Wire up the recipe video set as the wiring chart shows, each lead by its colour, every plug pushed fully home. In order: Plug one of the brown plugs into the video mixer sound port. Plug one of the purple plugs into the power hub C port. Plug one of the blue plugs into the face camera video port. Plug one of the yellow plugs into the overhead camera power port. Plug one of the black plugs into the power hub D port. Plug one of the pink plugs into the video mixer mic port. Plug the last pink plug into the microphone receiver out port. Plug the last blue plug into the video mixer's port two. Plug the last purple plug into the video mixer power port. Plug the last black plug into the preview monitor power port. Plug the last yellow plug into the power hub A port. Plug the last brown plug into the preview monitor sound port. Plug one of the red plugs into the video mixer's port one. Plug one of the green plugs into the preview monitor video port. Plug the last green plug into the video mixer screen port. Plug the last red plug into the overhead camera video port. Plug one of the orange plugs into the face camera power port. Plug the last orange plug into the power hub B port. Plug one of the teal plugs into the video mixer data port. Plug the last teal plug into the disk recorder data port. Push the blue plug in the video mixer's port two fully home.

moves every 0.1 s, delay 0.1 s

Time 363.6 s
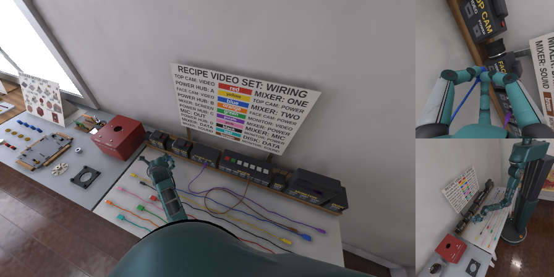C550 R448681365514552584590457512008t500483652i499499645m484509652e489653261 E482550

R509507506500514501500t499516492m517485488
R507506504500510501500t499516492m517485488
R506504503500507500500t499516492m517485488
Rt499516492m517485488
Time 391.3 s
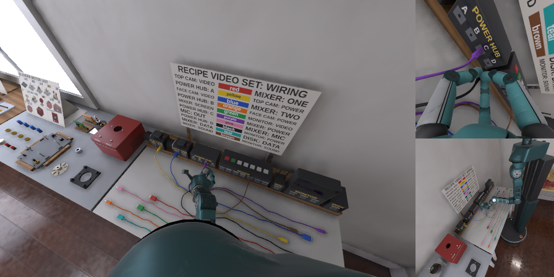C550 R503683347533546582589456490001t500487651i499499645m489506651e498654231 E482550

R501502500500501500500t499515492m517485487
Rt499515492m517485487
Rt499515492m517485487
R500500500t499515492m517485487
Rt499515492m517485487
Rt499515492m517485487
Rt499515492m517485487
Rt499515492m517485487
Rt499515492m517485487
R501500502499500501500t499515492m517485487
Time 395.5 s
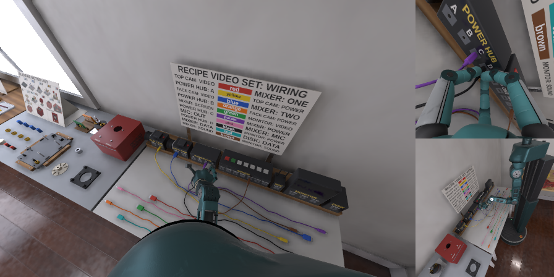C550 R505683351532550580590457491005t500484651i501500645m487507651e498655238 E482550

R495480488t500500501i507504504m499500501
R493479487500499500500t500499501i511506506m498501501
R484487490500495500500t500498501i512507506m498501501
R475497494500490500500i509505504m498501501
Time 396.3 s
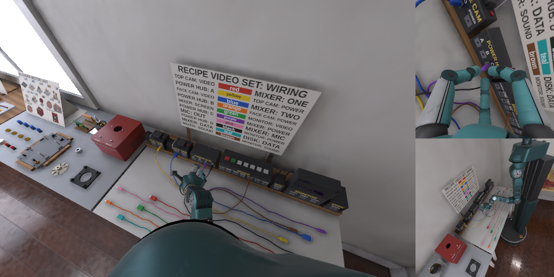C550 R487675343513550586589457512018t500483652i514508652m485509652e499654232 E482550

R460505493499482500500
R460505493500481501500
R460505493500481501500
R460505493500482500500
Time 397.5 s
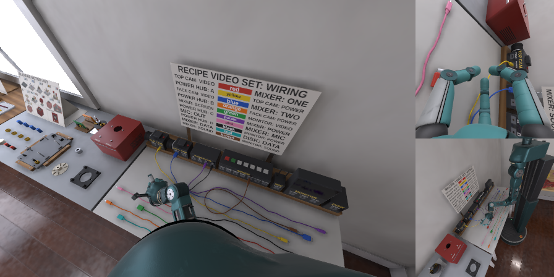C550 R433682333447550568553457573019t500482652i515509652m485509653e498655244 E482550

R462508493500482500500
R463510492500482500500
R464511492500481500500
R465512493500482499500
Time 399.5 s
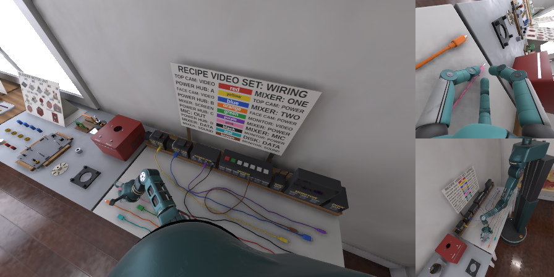C550 R392696330420551532508457590019t500482652i515509652m485509653e478647273 E482550

R495509501
R499506500
R501504500
R500503500
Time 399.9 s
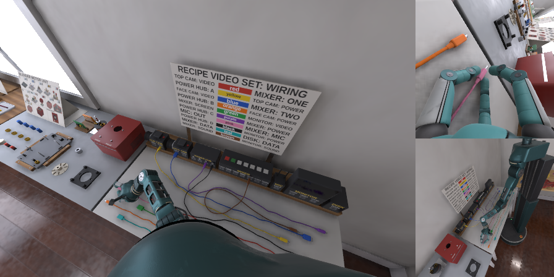C550 R389699331420551532508457590019t500482652i515509652m485509652e475645277 E482550

R500503500500500499500
Rm499501500
Rt500499501m498501500
Rt500501501i498499500m502499500
Rt500503501i496498501m503498501
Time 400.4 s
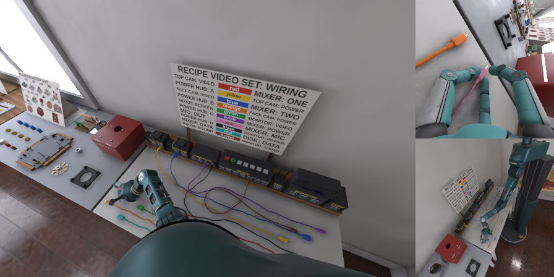C550 R389699331420551532508457590018t500483652i515509652m485508652e474645277 E482550

Rt500504500i496498500
Rt500504500i495497500m504498500
Rt500503499i496498498m504498498
Rt500509495i489494493m512493492
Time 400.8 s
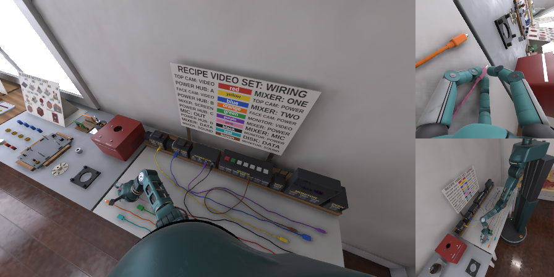C550 R389699331420552532508457590011t500486653i512507653m488507653e474645277 E482550

Rt500515492i483490488m519489487
Rt500516491i483490488m521488486
Rt500516491i489494492
Ri492495494
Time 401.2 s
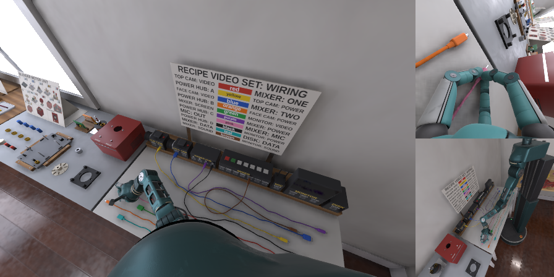C550 R389699331420552532508457590001t500487652i501500646m489506652e475645277 E482550

R500500500
R500496500
R500492500t500513493i494497497m517490489
R501487500t500511495i498499499m514491492
R501485499
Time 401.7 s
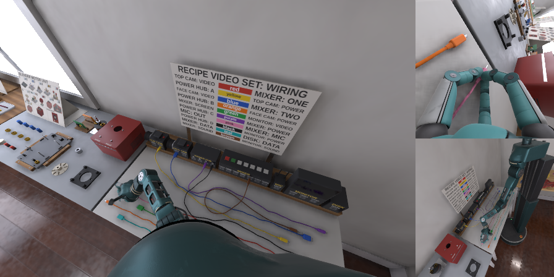C550 R390698330421552532508457590001t500487652i501500646m489506652e475645276 E482550

R501489499m514491491
R500496500i497498498m514491491
hold
hold
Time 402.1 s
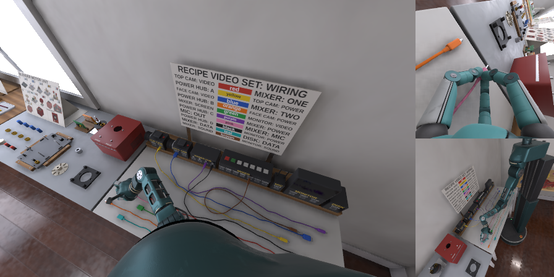C550 R390694330421552532508457590001t500487652i501500646m489506652e476646275 E482550

hold
R507492500500503501500
R516485501500506501500m514490491
R527479501500509501500m514490491
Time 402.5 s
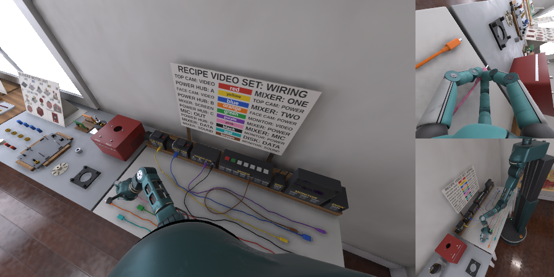C550 R391692330421552533510457590001t500487652i501500646m489506652e477647274 E482550

R535476502500511502500t500512494m514490491
R543477502499513502500t500512493m515490490
R548480502499514502500t500514492i494497496m517488489
R551483502500515502500t500516491i493495494m519487487
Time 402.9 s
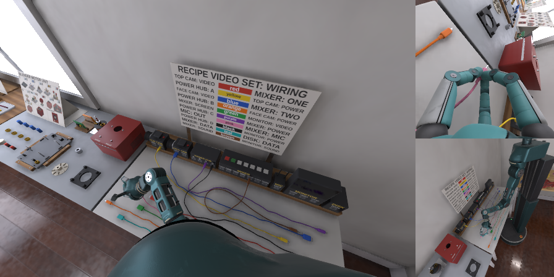C550 R405683332426550545524458588001t500487652i501500646m489506652e486652265 E482550

R552487502500515501500i492495494m520487486
R553490501500515501500m519486486
R553491501500515501500m519486486
R553492501500515500500m519486486
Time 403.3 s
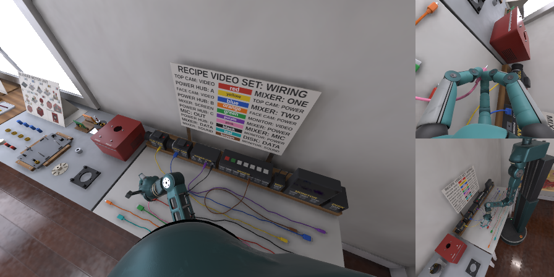C550 R428677333436549559544460580001t500487652i501500646m489506652e495655252 E482550

R553494501500515500500m519486486
R553495500500515500500m519486486
R553496500500516500500m519486486
R553497500500516499500m519486486
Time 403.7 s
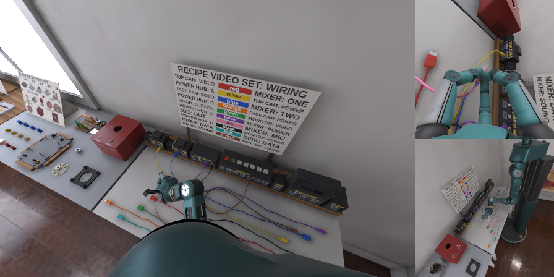C550 R451674334450549571560460569001t500487652i501500646m489506652e499655241 E482550

R554497500500516499500m519486486
R554498499500516499500m519486486
R554499499500517499500t499516491m519486486
R553500499500517499500t499516491m519486486
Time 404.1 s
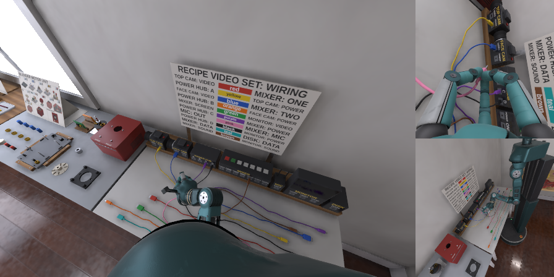C550 R475672334468550581574460554001t500487652i501500646m489506652e497654234 E482550

R553501499500517499500t499516491m519486486
R554502499500518499500t499516491m519486486
R554504499500518498500t499516491m519486486
R554506498499518498500t499516491m519485487
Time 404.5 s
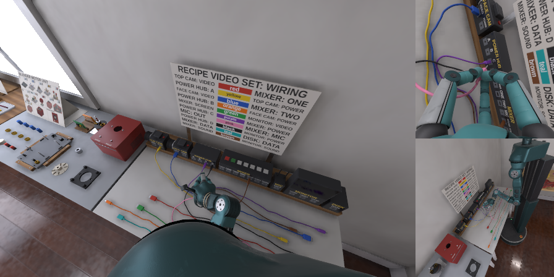C550 R498672333489550586585459534000t500487652i501500646m489506652e493654232 E482550

R554509498499518499500t499516491m518485487
R552513498499518500500t499516491m518485486
R550517498498518500500t499516491m518485486
R544518498498516499500t499516491m518485486
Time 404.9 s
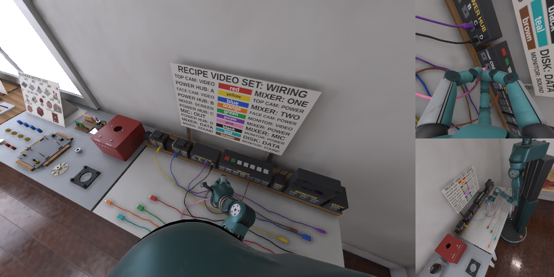C550 R522676332512551585590459512000t500487652i501500646m489506652e491654235 E482550

R536518498498513499500t499516491m518485487
R525514498498510500500t499516491m518485487
R517509499498507500500t499516491m518485487
R510505499499504500500t499514492i495497496m515486489
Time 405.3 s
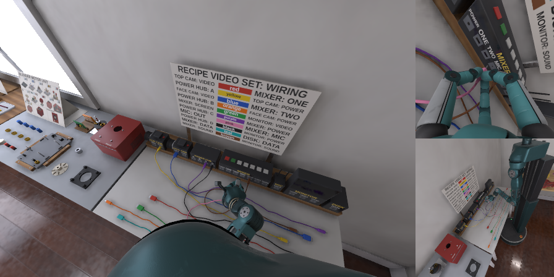C550 R538683331528554580591459496000t500487652i501500646m489506652e492655237 E482550

R505503500t499511494i498499499m512488491
R502501500500501500500t499512494m512488491
Rt499512494m512488491
R500500500i496498497m515491491
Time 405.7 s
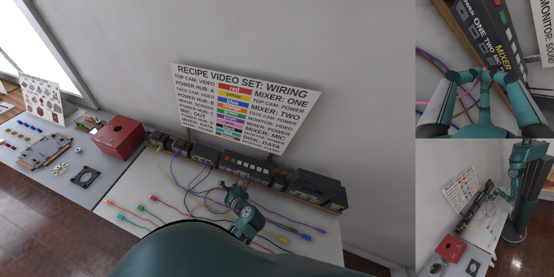C550 R541685331531554578591459493001t500487652i501500646m489506652e493655238 E482550

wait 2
R500500501
R501500503501501499500
R502500505
R502500505501501499500
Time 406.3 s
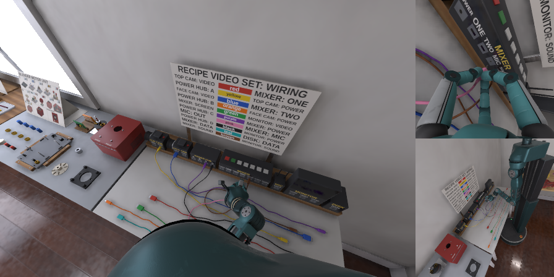C550 R541685332532554578590458492001t500487652i501500646m489506652e493655238 E482550

R502499505
R501500505
R502500505
R502500504
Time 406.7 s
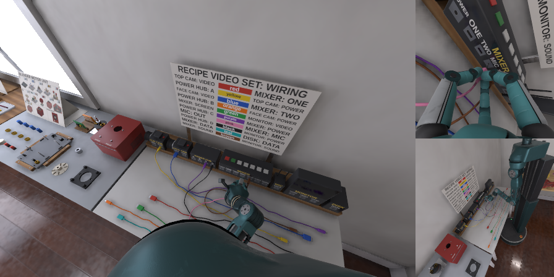C550 R542685334533553578590457490001t500487652i501500646m489506652e494655239 E482550

R502500504
R502500505
R502500505
R503500506t500514493i494496496m518490489
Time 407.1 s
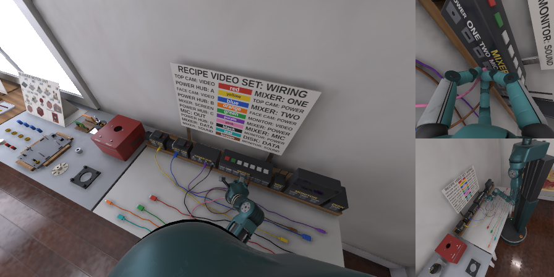C550 R543685336533553578590458490001t500487652i501500646m489506652e495655241 E482550

R503500506t500515492i492495495m520489487
R503500506t500516491i491495494m521488486
R503500505
R503500505
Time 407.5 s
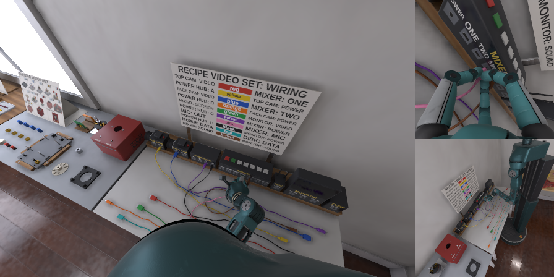C550 R543685337533553578590458491000t500487652i500500646m489506652e496655242 E482550

R503500506
R503501507
R504501508
hold
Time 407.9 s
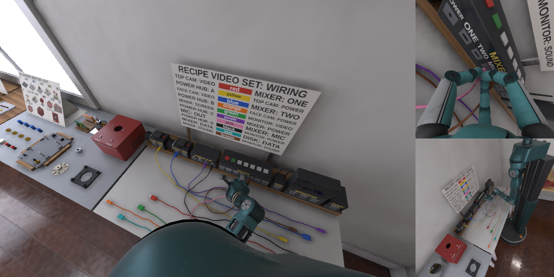C550 R543684338533553578590458491000t500487652i500500646m489506652e497655243 E482550

R504500509
R505501510
R505501510
R504501509
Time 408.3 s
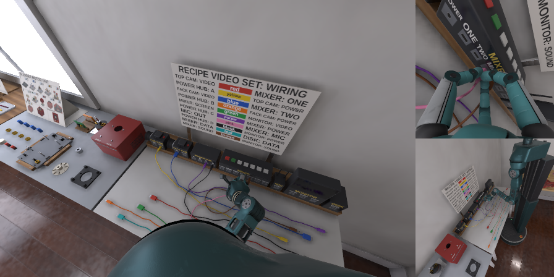C550 R544684339533553578590458491000t500487652i500500646m489506652e498655244 E482550

R504500508
R504500509
hold
hold
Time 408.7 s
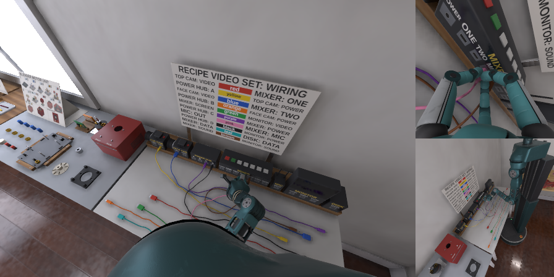C550 R544684340533553578590458491000t500487652i500500646m489506652e498655244 E482550

R502501504
R500500500
R499500499t500511494i496498497m515491490
Rt500503498i506504503m505497497
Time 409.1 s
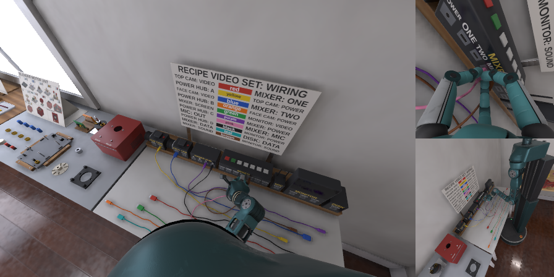C550 R544684338533553578590457490000t500487652i500500646m489506652e497655242 E482550

Rt500496501i513508506m497502500
Rt500496501i515509507m496502501
Rt500496501i510506504
Rt500498500i504502501m497502500
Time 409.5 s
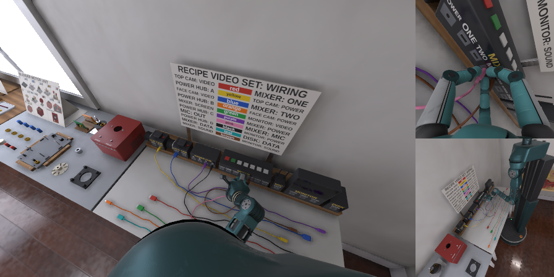C550 R543684338533552578590457490014t500484652i513507652m487508652e497655242 E482550

R500501499m497502500
R500500498t500501500
R499498496
R498495494m497502501
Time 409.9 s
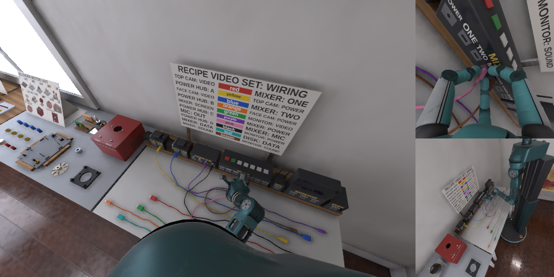C550 R543684337533553578590457491017t500483653i514508652m486508652e496655242 E482550

R497490492
R496485490m499500501
R495480488m501499500
R495479488t500499500i501501500
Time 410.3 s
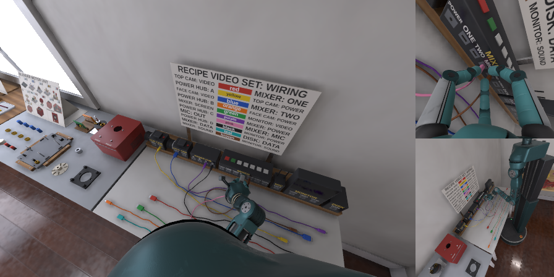C550 R542679334533553578590458490019t500483653i514508652m483510653e495655240 E482550

R496486492499505500500m501500500
R497494497498511500500
R498498499498515500500t500499500
R498498498497518500500
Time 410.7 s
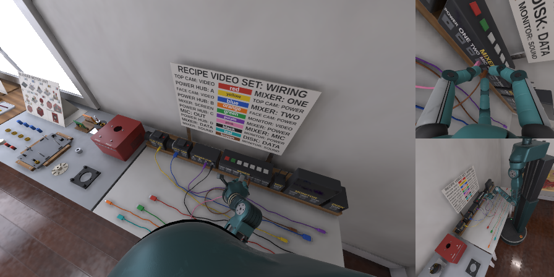C550 R541674331541554573589457482019t500482653i515509652m484509653e492655237 E482550

R498499497497519501500
R498499497498519501500
R498500497498518500500
R498500496498518500500
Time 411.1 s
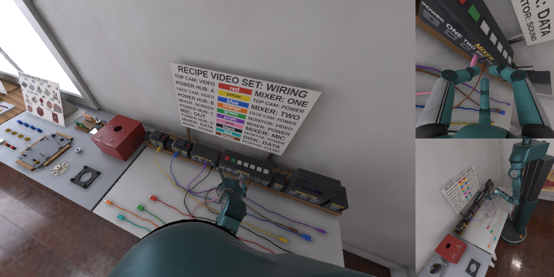C550 R540674329559557557581457460020t500482653i516509652m484509653e493654233 E482550

R498500496499519500500
R497501496500519500500
R497502496500519500500
R497502496500519500500
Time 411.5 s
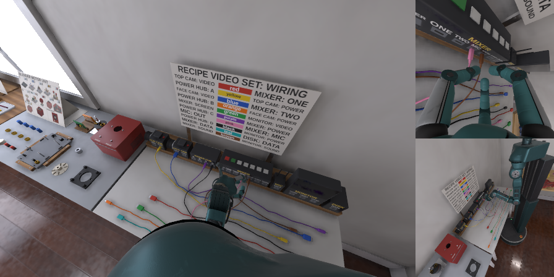C550 R540674327573558538566456440020t500482653i516509652m484509653e496654233 E482550

R497503496500519499500
R497504496500519499500
R496503496500519499500
R496504496501519499500
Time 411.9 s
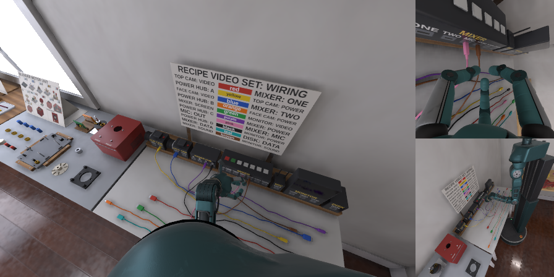C550 R539675324581556516546455423020t500482653i516509652m484509653e498655238 E482550

R496505496501519498500
R496505496501519498500
R495504496501519498500
R495504496501519498500
